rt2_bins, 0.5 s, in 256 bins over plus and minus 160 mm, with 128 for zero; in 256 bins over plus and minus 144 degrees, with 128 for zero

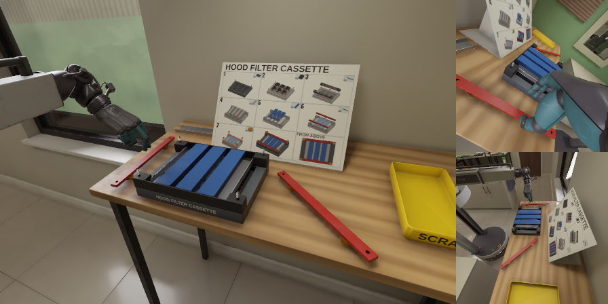R 791 -144 86, 11 -6 -99, -28 -96 3, 49, tips 15 16 122, 24 80 123, 7 79 123, -8 31 78, -18 32 70. Base. Camera 171 -512 425, 85 13 -50, 12 -99 -6

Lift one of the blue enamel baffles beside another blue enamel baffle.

0 105 59 146 128 131 128 119 128 128 128 128 128 128 128 128 128 128 128 128 128 128 128 128 128 128
